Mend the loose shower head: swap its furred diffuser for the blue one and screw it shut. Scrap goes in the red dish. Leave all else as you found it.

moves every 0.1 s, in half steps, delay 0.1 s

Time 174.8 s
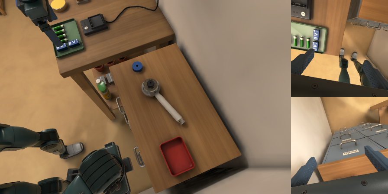C567 R476639247500600499467500594110e423610202 L421608354500600500533500406110e350556379

hold
B504501501
B515505503
B530510506
B543515508
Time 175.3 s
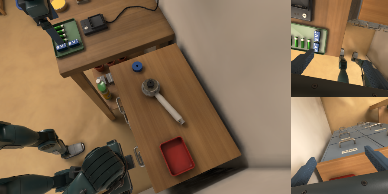C567 R480638251500600500466500594110e428610206 L425607358501600500534500406110e354556383

B552518510
B554519511
B552518511
B545516509
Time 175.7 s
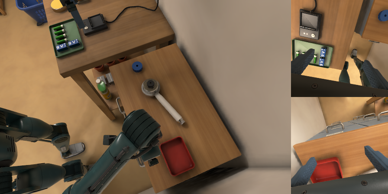C567 R499639272499600499463500593110e448610224 L440608377500600500537500407110e368556399

B534512506
B519506504
hold
hold
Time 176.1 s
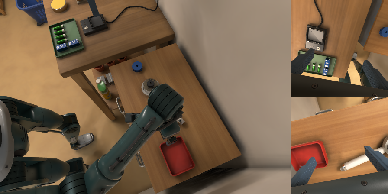C567 R507639281499600499462501592110e456610233 L447608385500600500538500408110e374556406

hold
hold
hold
hold
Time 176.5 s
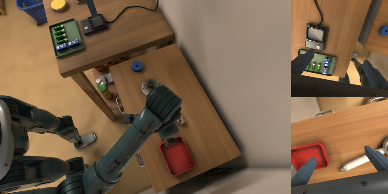C567 R506639280499600499462500592110e456610232 L446608384500600500538500408110e374556405

hold
R502500504500496500460 L508504490500500500460
R508498508500490500460 L518508476500500500460
R514496516500482500460 L533516453500500500460
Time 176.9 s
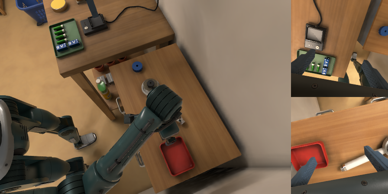C567 R507638281499600499459500591099e456610233 L448608382500600500538500408097e376557405

R518496520500474500460 L545522435500500500460
R522496526500468500460 L555528421500500500460
R524494528500466500464 L561530415500500500465
R524492530500464498500 L561530413
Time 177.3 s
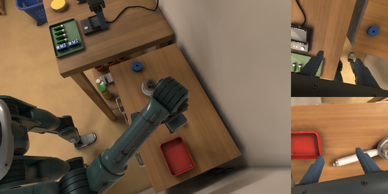C567 R511637286499600499440500580063e460604237 L459614366500600500538500408061e391559398

R524492530502464498500 L561530413
R526494530500464500500 L561530413
R526494530500464500500 L561530413
R522494528500466500500 L561530413
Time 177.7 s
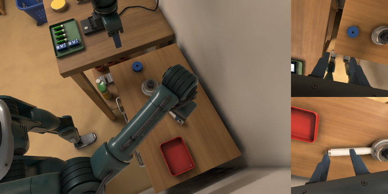C567 R516636293499600499421500561045e463597243 L472620347500600500538500408044e407562386

R520494524502470498500 L561528413
R516496516502478498500 L557528417
R510498510500480500500 L551526427500500500500
R504498506500450500500 L537518447
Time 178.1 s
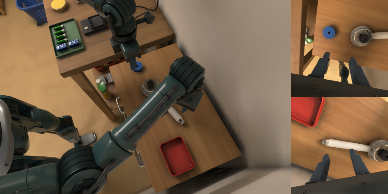C567 R520635296500600500411500545045e464592248 L485626330500600500538500408044e420566368

R500498502500416500500 L523510466
R500498500500398498500 L510504484
R500500500500394498500
R500502500498394500500
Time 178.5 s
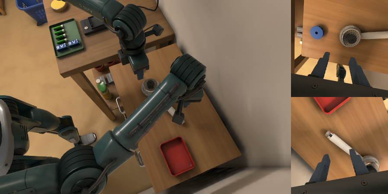C567 R520635297500600500402500478045e465590246 L488628325500600500538500408044e423566363

R500500500498402500500 L500500502
R500500500502438500500
R500500500504476500500
R500500500502496502500
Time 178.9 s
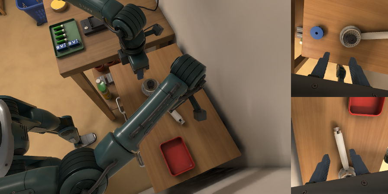C567 R520635297500600501423500436045e466589245 L488628326500600500538500408044e423566363

R500498502502500502500
hold
hold
hold
R502510496500500500510 L510510496
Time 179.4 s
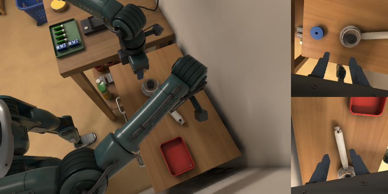C567 R520635297499600502423500436045e466589245 L488628326500600500538500408044e423566363

R504518490500502500500 L520522492
R508534482 L534538487
R512546478500502500500 L542548483
R510556480500502500500 L536544483
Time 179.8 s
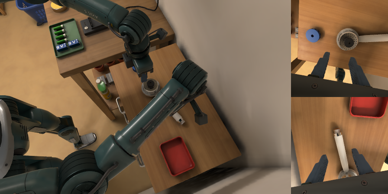C567 R521640294499600502423500437055e465591244 L493633324500600500538500408044e426570353

R508556486500502500500 L526530488
R504552494 L512514496
R500546498 L504504500
R498534500
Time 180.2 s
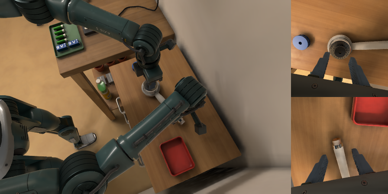C567 R522652292498600502422500438055e464593245 L498638322500600500538500408044e427573346

R500522500
hold
R500502500
hold
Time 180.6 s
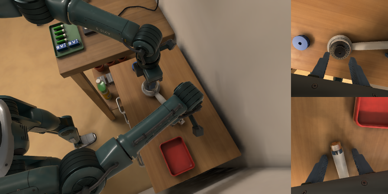C567 R522656292499600502422500437055e464594246 L498638322500600500538500408044e427573346

R500500500
R500500500500500500460 L500502500
R500500502500500500460 L502508502
R500500502500502500460 L504516502
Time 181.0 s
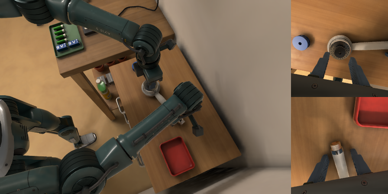C567 R522656292499600502422500437041e463594246 L498639322500600500538500408044e427573346

R502500502500502500460 L506526502
L506530502
L504526500
L500520500
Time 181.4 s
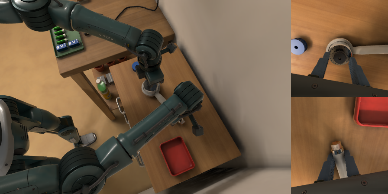C567 R523656292499600502421500438023e463594246 L499645322500600500538500408044e428576341

hold
L500502500
R500502500
hold
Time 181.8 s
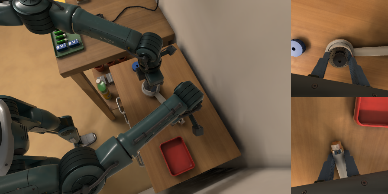C567 R523656292499600502421500438023e463594246 L499646322500600500538500408044e427576341

hold
L502502502498498500460
L502502502498498502460
L502502500500500502460
L500500498500494500500
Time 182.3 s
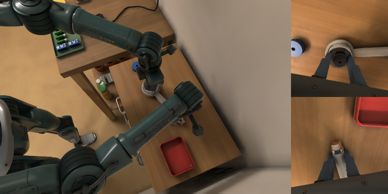C567 R523656292499600502421500438023e463594247 L499646322500600499539500408028e428577339

L500500500500456500500
L502500502502414500500
L502500500502394500500
L500500500500390500500
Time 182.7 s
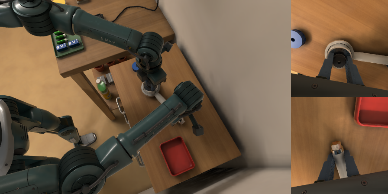C567 R523656292499600502422500437023e463594246 L499646323500600500572500431027e428577340

L500500498500388500500
L500500498500388500500
L502500498502390500500
L502500498502390500500
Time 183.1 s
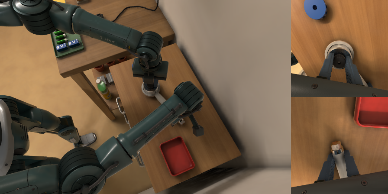C567 R523656292499600502422500438023e464594246 L499646323500600499600500504026e427577341

L502500498500390500500
L500500498500390500500
L502500498500392500500
L502500498502390500500
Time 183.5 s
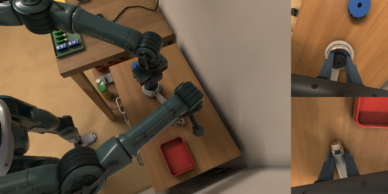C567 R523656292499600502421500439023e464593246 L499646323501600500567500575026e427577342

L502500498502390502500
L502500498502390502500
L502500500502390500500
L500500500502390500500
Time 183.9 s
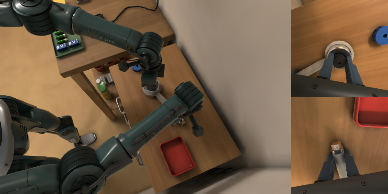C567 R523656292499600502421500439023e464593247 L499646322500600500492500600026e427577340

L500500502502390500500
L500500502502390500500
L500500504502390502500
L500500504502390502500
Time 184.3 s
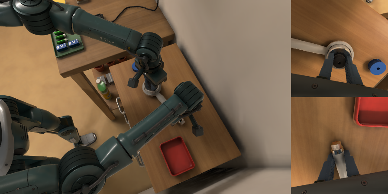C567 R523656292499600502421500439023e463594247 L499646322501600500423501564026e427577340

L500500504502390502500
L498500504502390502500
L498500504502390502500
L498500504502390502500
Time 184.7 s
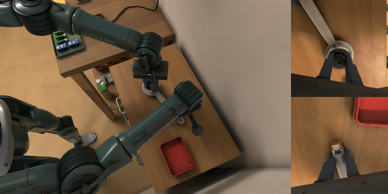C567 R522656292498600502421500438023e463593247 L499646322501600500401501489026e427577340

L498500504502390504500
L498500502502398504500
L496500502502434502500
L496500502500474502500
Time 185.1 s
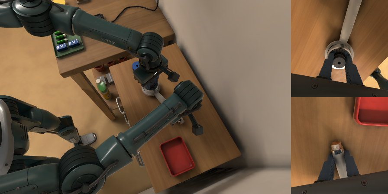C567 R522656292498600501422500438023e463594247 L500646322500600500435500424026e427577340

hold
hold
L500500500500500500500
hold
hold
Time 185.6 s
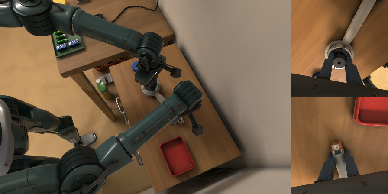C567 R522656292499600502422500438023e463594247 L500646322501600500439501421026e427577340

hold
L500500500500500500511
hold
hold
hold
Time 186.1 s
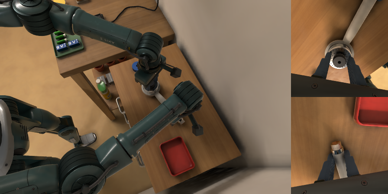C567 R522656292499600502422500438023e463594246 L500646322501600500439501421037e427577340

L500500500500504502500
L498500500500538502500
L498502500500580502500
L500502502500602500500
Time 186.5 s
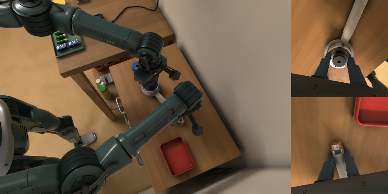C567 R522656292499600502422500438023e463594246 L499646322500600500419500441037e428577339

L500500500498608500500
L500500500498610500500
L500500500500610500500
L502500500500610500500
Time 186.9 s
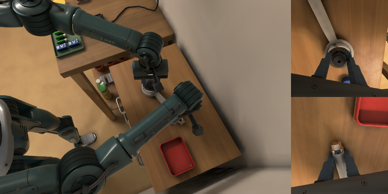C567 R522656292499600502422500438023e463594246 L499646322500600500401500517037e428577340

L502500500498608500500
L500500500498608500500
L500500500498610498500
L502500500498610498500
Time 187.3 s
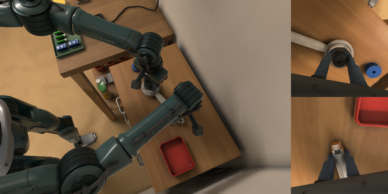C567 R522656292499600502422500438023e463594246 L499646322500600500443500582037e427577341

L502502500500608500500
L500502500500608500500
L500500498500610500500
L500500500498610500500
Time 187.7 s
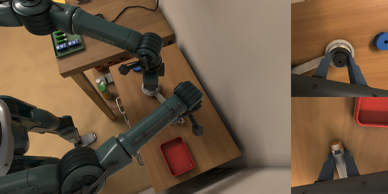C567 R522656292499600502422500438023e463594246 L499646322500600500519500598037e427577340

L500500500498610500500
L500500500498608500500
L500500500500608500500
L502500500500610500500
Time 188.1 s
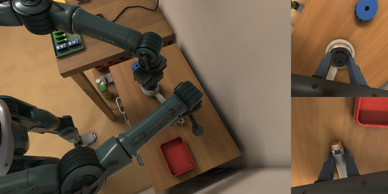C567 R522656292499600502422500438023e463594246 L499646322500600500584500555037e428576340

L502500500498610500500
L500500500498608500500
L500500500498608498500
L500500500498610498500
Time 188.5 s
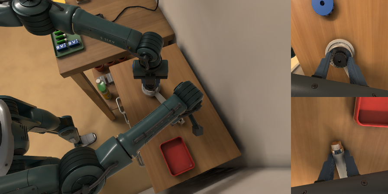C567 R522656292499600502422500438023e463594246 L499646322500600499598500478037e427576341

L500500500500610500500
L500502500500608500500
L500500500500606500500
L500500502500574500500
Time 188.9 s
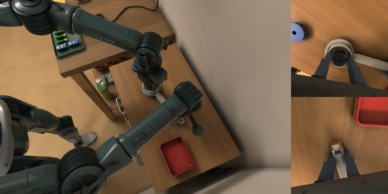C567 R523656292499600502422500438023e463594246 L499646322500600500553500415037e428576340

L500500500500532500500
hold
hold
L500502500500498500463
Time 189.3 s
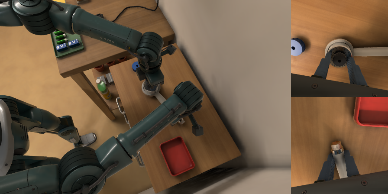C567 R523656292499600502422500438023e463594246 L499646322500600500540500408037e428576340

hold
L502500500
hold
L500500500500498500500
